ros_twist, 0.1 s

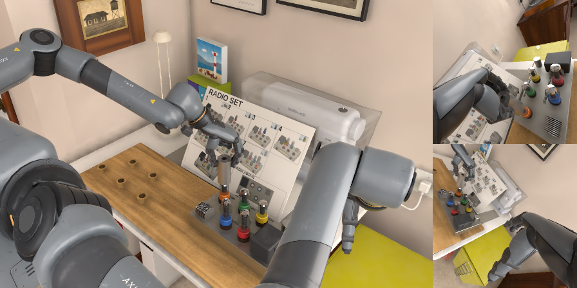R 437 -499 330, 0 0 -100, 96 29 0, 96, tips 17 -13 122, 29 106 123, 6 107 125, -18 107 121. L 603 -115 210, -1 -2 -100, -66 75 -1, 30, tips 17 -22 123, 26 -69 125, 6 -69 124, -14 -43 56. Camera -138 -598 874, 68 47 -56, 56 -83 -1

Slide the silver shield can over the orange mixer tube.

right_twist: {linear: {x: 0.000, y: 0.000, z: 0.000}, angular: {x: 0.00, y: 0.00, z: 0.00}}
right_gripper: {position: 0.096}
right_thumb: {thumb_x: 0.000, thumb_y: 0.000, thumb_z: 0.000}
right_index: {index_x: 0.000, index_y: 0.000, index_z: 0.000}
right_middle: {middle_x: 0.000, middle_y: 0.000, middle_z: 0.000}
right_ring: {ring_x: 0.000, ring_y: 0.000, ring_z: 0.000}
left_twist: {linear: {x: -0.002, y: 0.001, z: -0.080}, angular: {x: 0.00, y: 0.00, z: 0.00}}
left_gripper: {position: 0.015}
left_thumb: {thumb_x: 0.000, thumb_y: 0.000, thumb_z: 0.000}
left_index: {index_x: 0.000, index_y: 0.000, index_z: 0.000}
left_middle: {middle_x: 0.000, middle_y: 0.000, middle_z: 0.000}
left_ring: {ring_x: 0.000, ring_y: 0.000, ring_z: 0.000}
